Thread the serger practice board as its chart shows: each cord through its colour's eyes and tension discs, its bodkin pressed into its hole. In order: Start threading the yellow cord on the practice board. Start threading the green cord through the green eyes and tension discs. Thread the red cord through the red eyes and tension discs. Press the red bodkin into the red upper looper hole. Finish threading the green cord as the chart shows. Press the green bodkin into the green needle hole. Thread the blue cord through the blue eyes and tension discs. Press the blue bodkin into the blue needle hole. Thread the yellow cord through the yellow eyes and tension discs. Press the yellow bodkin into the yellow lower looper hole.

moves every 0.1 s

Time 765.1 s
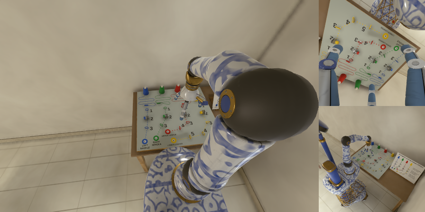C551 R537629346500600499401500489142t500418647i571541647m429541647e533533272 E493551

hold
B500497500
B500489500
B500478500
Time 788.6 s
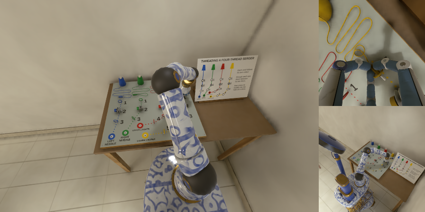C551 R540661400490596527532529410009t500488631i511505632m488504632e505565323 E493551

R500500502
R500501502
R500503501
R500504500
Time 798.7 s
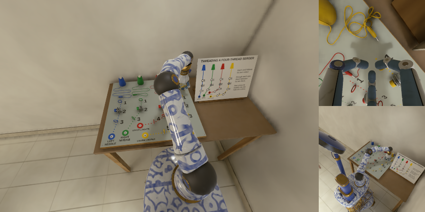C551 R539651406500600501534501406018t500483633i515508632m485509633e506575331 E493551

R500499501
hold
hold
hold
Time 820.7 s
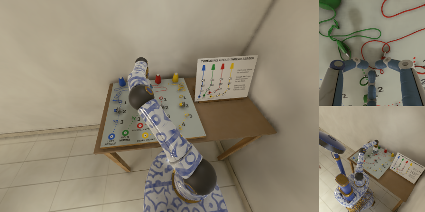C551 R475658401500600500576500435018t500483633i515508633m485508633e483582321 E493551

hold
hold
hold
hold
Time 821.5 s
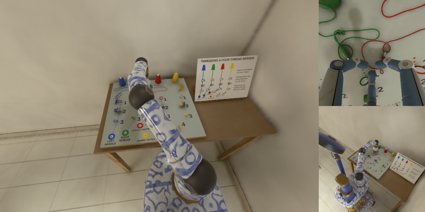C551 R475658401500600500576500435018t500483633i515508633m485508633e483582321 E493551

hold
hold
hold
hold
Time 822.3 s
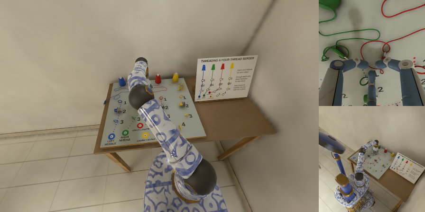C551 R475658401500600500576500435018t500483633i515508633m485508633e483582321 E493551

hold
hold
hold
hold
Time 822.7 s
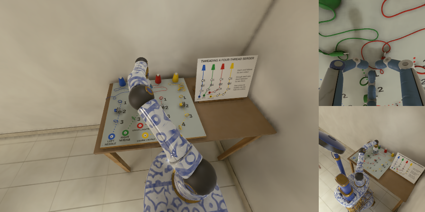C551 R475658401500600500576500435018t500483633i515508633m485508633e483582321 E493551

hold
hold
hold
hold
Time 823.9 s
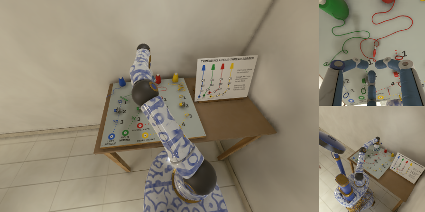C551 R480639402500600500576500435018t500483633i515508633m485508633e487576321 E493551

hold
hold
hold
hold
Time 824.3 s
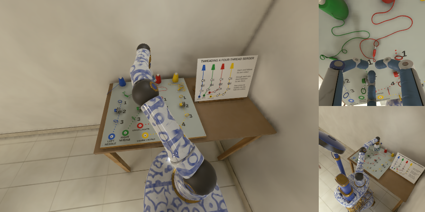C551 R480639402500600500576500435018t500483633i515508633m485508633e487576321 E493551

B500503500
B500510500
B500521500
B500531500
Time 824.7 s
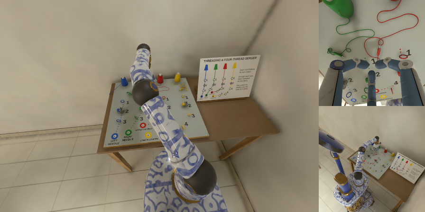C551 R480639402500600500576500435018t500483633i515508633m485508633e489576321 E493551

B500538500
B500543500
B500546500
B500546500
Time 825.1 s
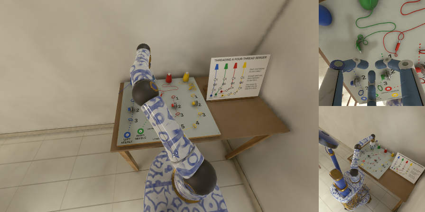C551 R480639402500600500576500435018t500483633i515508633m485508633e490576321 E493551

B500542500
B500536500
B500528500
B500518500
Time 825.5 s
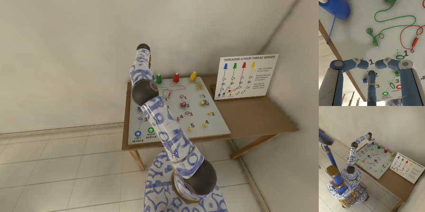C551 R480639402500600500576500435018t500483633i515508633m485508633e488576321 E493551

B500508500
hold
R501499500
hold
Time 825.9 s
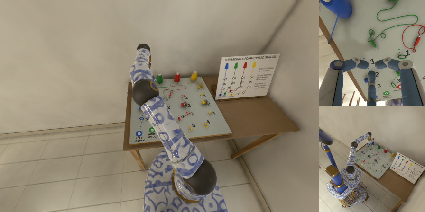C551 R480639402500600500576500435018t500483633i515508633m485508633e487576321 E493551

hold
hold
hold
hold
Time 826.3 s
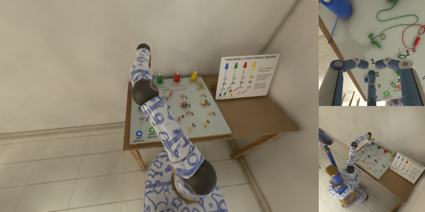C551 R480639402500600500576500435018t500483633i515508633m485508633e487576321 E493551

hold
R501511504
R502523509
R503529512
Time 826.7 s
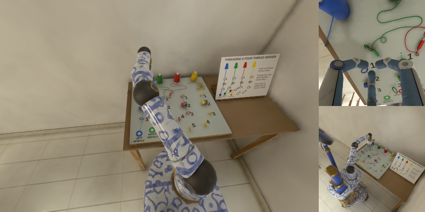C551 R480646404500600500576500435018t500483633i515508633m485508633e487579323 E493551

R503530512
R503529511
R503525510
R502514506
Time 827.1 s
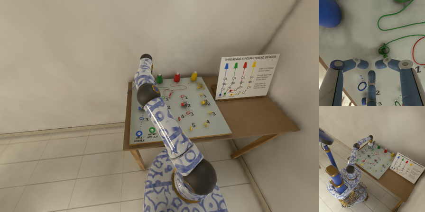C551 R482657409500600499576499435018t500483633i515508633m485508633e489586328 E493551

hold
R500500500
hold
hold
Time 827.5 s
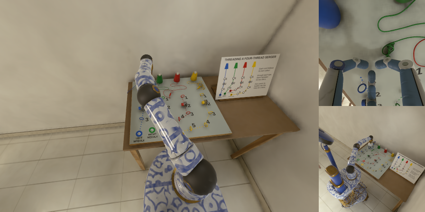C551 R482658409500600500576500435018t500483633i515508633m485508633e489587328 E493551

hold
hold
R499500499
hold
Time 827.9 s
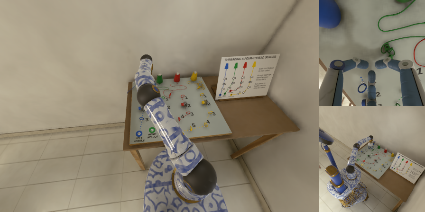C551 R481658409500600500576500435018t500483633i515508633m485508633e489587328 E493551

hold
R500499500
hold
hold
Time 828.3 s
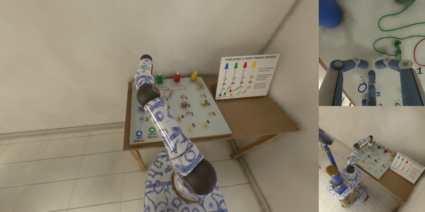C551 R481658409500600500576500435018t500483633i515508633m485508633e489587328 E493551

hold
hold
hold
hold
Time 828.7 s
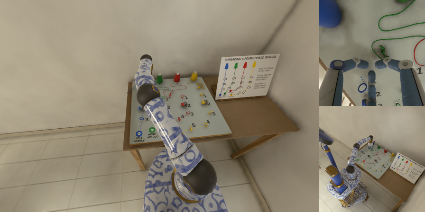C551 R481658409500600500576500435018t500483633i515508633m485508633e489587328 E493551

R515503500
R530506500
R535506500
R531506500
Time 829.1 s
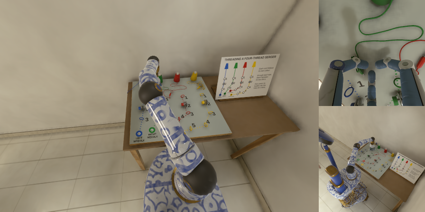C551 R493660409500600500576500435018t500483633i515508633m485508633e491584328 E493551

R519507500
R507507500
R501505500
hold
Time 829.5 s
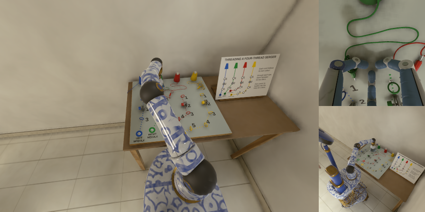C551 R496663409500600500576500435018t500483633i515508633m485508633e492584329 E493551

hold
hold
hold
hold
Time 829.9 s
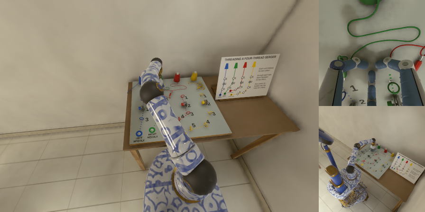C551 R496663409500600500576500435018t500483633i515508633m485508633e492584329 E493551

R500490500
R500482500e500496498
R501486500
hold
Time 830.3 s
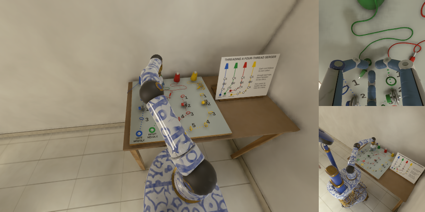C551 R496658409500600500576500435018t500483633i515508633m485508633e492583328 E493551

hold
hold
hold
hold
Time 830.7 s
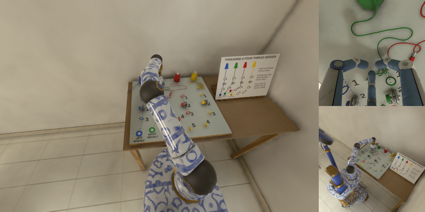C551 R496658409500600500576500435018t500483633i515508633m485508633e492583328 E493551

hold
R486505482
R475511468
R481511475
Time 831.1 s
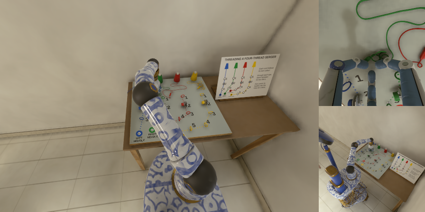C551 R490661401500600500576500435018t500483633i515508633m485508633e487579323 E493551

R495509492
R500505500
hold
hold
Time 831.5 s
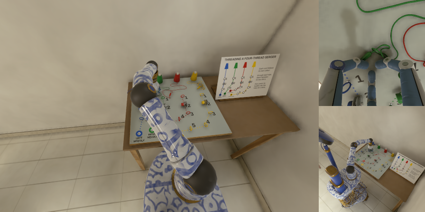C551 R489662400500600500576500435018t500484632i515508633m485508633e485579321 E493551

hold
Rt500499500
hold
hold
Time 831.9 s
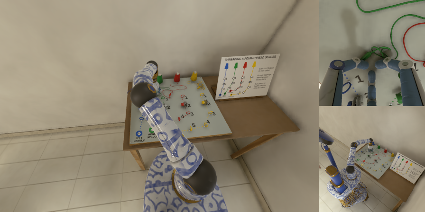C551 R489662400500600500576500435018t500483632i515508633m485508633e485579321 E493551

hold
R500499500t500499501
R500498500
R500498500
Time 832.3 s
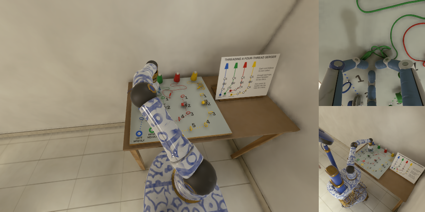C551 R489662400500600500576500435018t500483633i515508633m485508633e485579321 E493551

R500497500
R500497500
R500497500
R500497500
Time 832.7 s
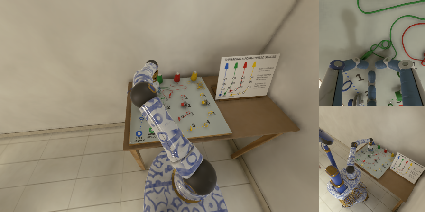C551 R489661400500600500576500435019t500482633i515508633m485508633e485579321 E493551

R500496500t500498500i501501500m498501500
R500492500
R500488499t500499500
R500487499
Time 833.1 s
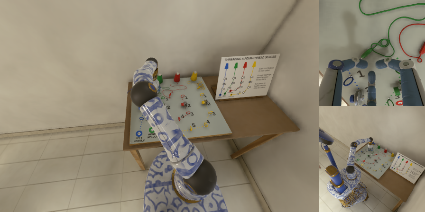C551 R489657400500600500576500435022t500481633i516509633m483509633e486577321 E493551

R500488500
R500492500
hold
hold
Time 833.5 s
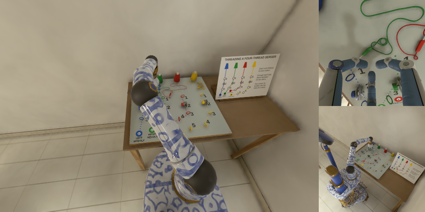C551 R489654400500600500576500435022t500481633i516509633m483509633e486576320 E493551

hold
R501496501500494500500
R503492502500487500500
R504492502500484500500
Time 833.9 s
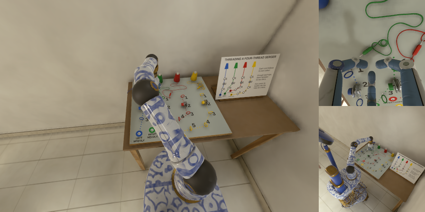C551 R490652400500600500584500445022t500481633i516509633m483509633e487575320 E493551

R504495501500483500500
R503496501500482500500
R503497502500482500500
R504497502500482500500
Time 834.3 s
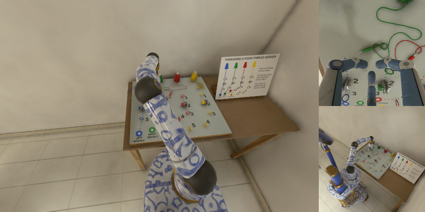C551 R492651401500600500595500470022t500481633i516509633m483509633e490573321 E493551

R504498502500482500500e502499501
R505498502500482500500
R505499502500482500500
R505499502500482500500
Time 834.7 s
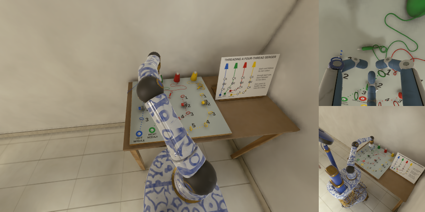C551 R494651402500600500600500497022t500481633i516509633m483509633e491573322 E493551

R505499502500482500500
R505500502501482500500
R507500503501482500500
R509501504500483500500
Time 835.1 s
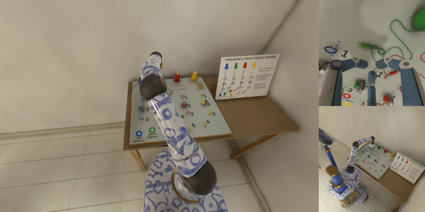C551 R496651403500600500597500525022t500481633i516509633m483509633e494572323 E493551

R512504505500484500500
R514510506500490500500
R515514507
R513517506
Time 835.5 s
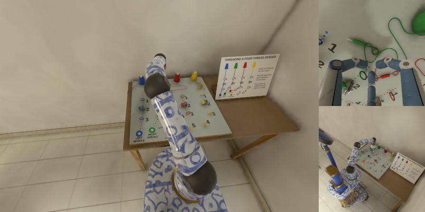C551 R502655406500600500593500536022t500481633i516509633m483509633e497574326 E493551

R508518503
R504517502
R501514501
R500512500
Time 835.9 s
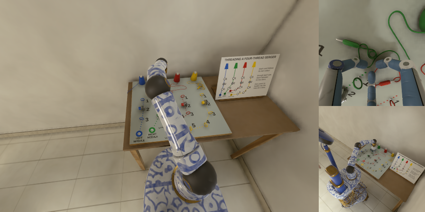C551 R504663406500600500593500536022t500481633i516509633m483509633e498577328 E493551

R500510499
hold
R500501500
hold
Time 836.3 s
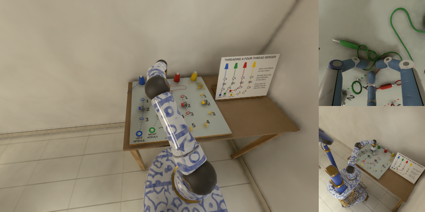C551 R504665406500600500593500536022t500481633i516509633m483509633e498578329 E493551

hold
hold
hold
R500501500
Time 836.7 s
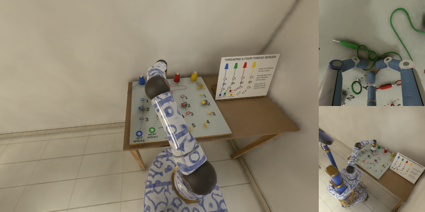C551 R504665406500600500593500536022t500481633i516509633m483509633e498578329 E493551

hold
hold
Ri501501500
Rm500501500
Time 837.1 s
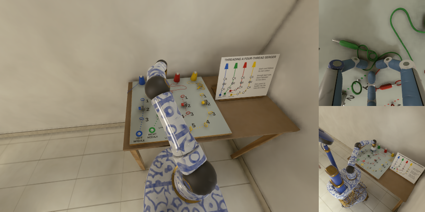C551 R504665406500600500593500536022t500481633i516509633m483509632e498578329 E493551

R500501500
hold
hold
hold
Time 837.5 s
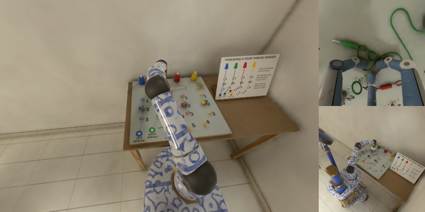C551 R504665406500600500593500536022t500481632i516510632m483509632e498578329 E493551

Rt500503500i498498500m503499500
Rt500505500i496498500m504498500
hold
Rt500504500i496498500m504498500
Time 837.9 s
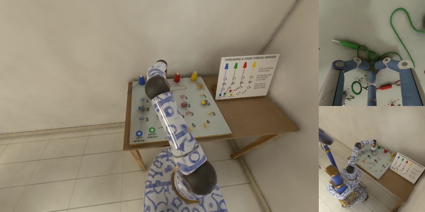C551 R504665406500600500593500536014t500486632i513508632m487508632e498578329 E493551

Rt500504500i496498500m504498500
Ri496498500m504498500
R500501500t500504500i496498500m504498500
Rt500504500i496498500m504498500
